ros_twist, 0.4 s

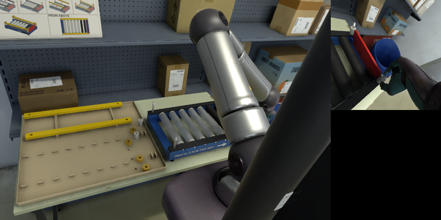R 379 -377 107, 2 -2 -100, 50 -87 3, 12, tips 15 28 124, 15 66 125, 7 44 66, -10 42 58, -22 41 52. Base. Camera -157 358 710, 71 -38 -59, -39 -91 13

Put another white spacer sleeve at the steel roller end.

twist: {linear: {x: 0.014, y: 0.047, z: 0.072}, angular: {x: 0.00, y: 0.00, z: 0.04}}
gripper: {position: 0.012}
thumb: {thumb_x: 0.000, thumb_y: 0.000, thumb_z: 0.000}
index: {index_x: 0.000, index_y: 0.000, index_z: 0.000}
middle: {middle_x: -0.002, middle_y: -0.001, middle_z: 0.007}
ring: {ring_x: 0.000, ring_y: -0.005, ring_z: 0.006}
little: {little_x: 0.001, little_y: -0.004, little_z: 0.004}
cmd_vel: {linear: {x: 0.000, y: 0.000}, angular: {z: 0.000}}
